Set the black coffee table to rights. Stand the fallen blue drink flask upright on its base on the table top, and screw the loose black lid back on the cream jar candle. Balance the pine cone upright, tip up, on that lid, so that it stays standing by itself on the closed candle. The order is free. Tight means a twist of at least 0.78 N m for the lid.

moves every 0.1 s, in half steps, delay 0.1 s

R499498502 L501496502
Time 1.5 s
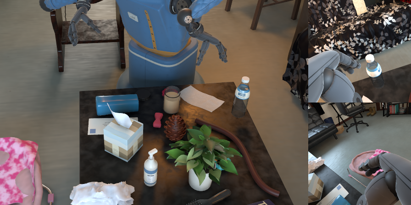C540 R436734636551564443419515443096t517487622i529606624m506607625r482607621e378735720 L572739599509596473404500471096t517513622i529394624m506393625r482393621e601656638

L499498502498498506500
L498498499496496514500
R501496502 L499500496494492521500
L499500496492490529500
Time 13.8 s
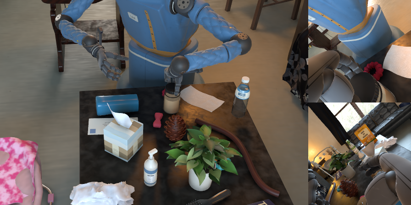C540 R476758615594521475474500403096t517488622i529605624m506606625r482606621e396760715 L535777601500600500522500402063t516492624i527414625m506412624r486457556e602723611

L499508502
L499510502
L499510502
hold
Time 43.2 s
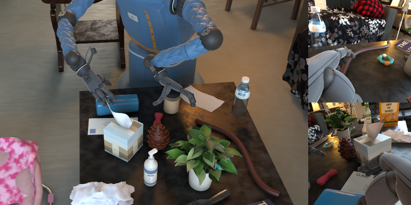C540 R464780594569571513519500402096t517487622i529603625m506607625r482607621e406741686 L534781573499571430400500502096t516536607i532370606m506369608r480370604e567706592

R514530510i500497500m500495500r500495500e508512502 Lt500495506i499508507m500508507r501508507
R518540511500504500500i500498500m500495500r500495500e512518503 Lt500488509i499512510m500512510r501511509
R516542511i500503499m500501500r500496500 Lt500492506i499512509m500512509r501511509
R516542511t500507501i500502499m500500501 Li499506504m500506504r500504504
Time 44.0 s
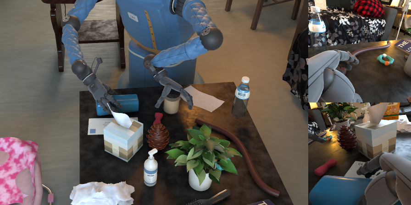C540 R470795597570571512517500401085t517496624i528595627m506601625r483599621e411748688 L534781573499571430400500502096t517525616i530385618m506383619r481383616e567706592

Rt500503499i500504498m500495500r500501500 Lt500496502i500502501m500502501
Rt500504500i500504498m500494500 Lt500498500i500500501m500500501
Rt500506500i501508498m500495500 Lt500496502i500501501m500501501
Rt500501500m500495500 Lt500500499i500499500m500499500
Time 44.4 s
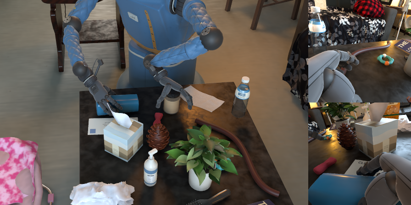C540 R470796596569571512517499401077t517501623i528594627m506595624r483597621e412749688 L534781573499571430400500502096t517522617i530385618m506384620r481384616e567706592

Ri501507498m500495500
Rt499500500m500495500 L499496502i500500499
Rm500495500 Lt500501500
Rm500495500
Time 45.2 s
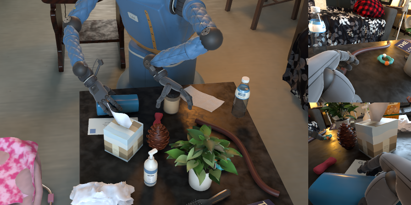C540 R470796596569571512517499401073t517503623i528598626m506587625r483597621e412749688 L534781573499571430400500502096t517522617i530385618m506384620r481384616e567706592

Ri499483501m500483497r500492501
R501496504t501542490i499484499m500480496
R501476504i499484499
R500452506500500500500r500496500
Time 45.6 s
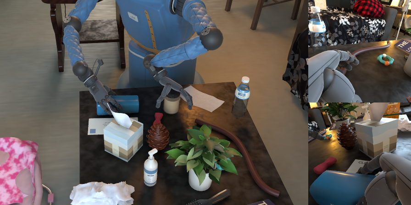C540 R470796596569571512517500401064t519508624i527589628m506588624r484590622e411749688 L534781573499571430400500502096t517522617i530385618m506384620r481384616e567706592

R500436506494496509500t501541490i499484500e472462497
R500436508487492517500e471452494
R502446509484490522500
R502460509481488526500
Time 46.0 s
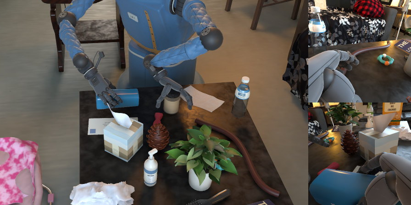C540 R470786597564576510520496402064t517508624i527589627m506589624r484590622e405741687 L534781573499571430400500502096t517522617i530385618m506384620r481384616e567706592

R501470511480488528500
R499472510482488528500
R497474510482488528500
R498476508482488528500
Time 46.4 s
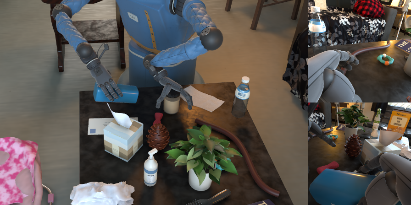C540 R470780599546589503530488405064t517508624i527589627m506589624r484590622e401732687 L534781573499571430400500502096t517522617i530385618m506384620r481384616e567706592

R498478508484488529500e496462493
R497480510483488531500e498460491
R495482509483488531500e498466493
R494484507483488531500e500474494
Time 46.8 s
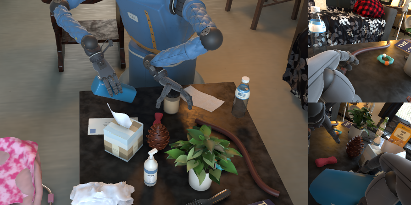C540 R468775600522597493543484411064t517508624i527589627m506589624r484590622e399721685 L534781573499571430400500502096t517522617i530385618m506384620r481384616e567706592

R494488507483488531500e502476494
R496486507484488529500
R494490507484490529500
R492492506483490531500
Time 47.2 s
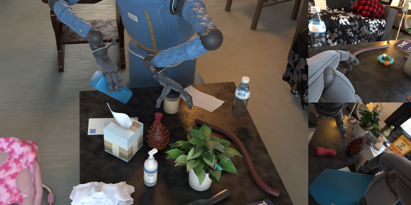C540 R466773600501598482555484418064t517508624i527589627m506589624r484590622e399716684 L534781573499571430400500502096t517522617i530385618m506384620r481384616e567706592

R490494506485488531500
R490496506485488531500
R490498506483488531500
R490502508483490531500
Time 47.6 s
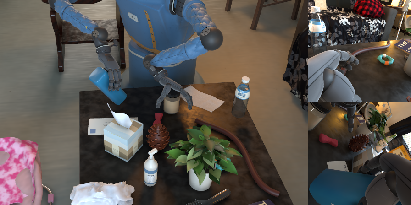C540 R463773600483594471564488424064t517508624i527589627m506589624r484590622e400714684 L534781573499571430400500502096t517522617i530385618m506384620r481384616e567706592

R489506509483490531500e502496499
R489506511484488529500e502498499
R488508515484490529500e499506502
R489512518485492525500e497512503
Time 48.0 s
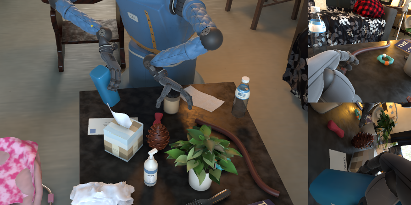C540 R460774601465583457572495431064t517508624i527589627m506589624r484590622e400713684 L534781573499571430400500502096t517522617i530385618m506384620r481384616e567706592

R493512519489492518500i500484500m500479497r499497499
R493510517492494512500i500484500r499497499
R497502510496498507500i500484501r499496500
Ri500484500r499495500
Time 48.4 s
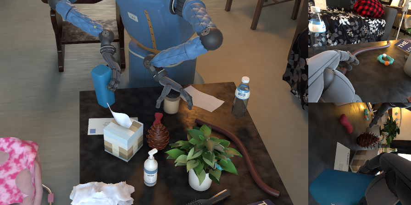C540 R458777604456573448576499435064t517509624i527589627m506589624r484590621e399715685 L534781573499571430400500502096t517522617i530385618m506384620r481384616e567706592

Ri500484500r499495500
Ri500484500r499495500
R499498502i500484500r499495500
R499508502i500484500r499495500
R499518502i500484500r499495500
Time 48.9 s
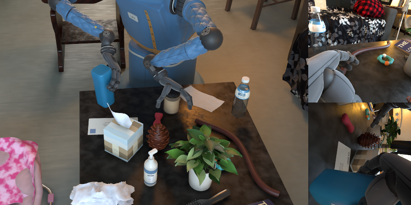C540 R458777605455573448576500435064t517509624i527589627m506589624r484589621e399715685 L534781573499571430400500502096t517522617i530385618m506384620r481384616e567706592

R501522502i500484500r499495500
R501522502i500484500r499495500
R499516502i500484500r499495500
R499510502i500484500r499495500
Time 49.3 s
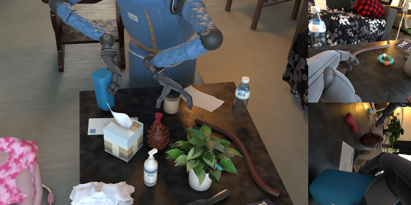C540 R458783605455573448576500435064t517509624i527589627m506589624r484589621e400720685 L534781573499571430400500502096t517522617i530385618m506384620r481384616e567706592

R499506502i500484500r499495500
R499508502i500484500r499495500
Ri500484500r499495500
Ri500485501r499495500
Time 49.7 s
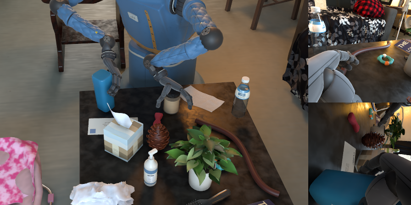C540 R458784604455572448576500435064t516508624i527589627m506589624r484590621e400721685 L534781573499571430400500502096t517522617i530385618m506384620r481384616e567706592

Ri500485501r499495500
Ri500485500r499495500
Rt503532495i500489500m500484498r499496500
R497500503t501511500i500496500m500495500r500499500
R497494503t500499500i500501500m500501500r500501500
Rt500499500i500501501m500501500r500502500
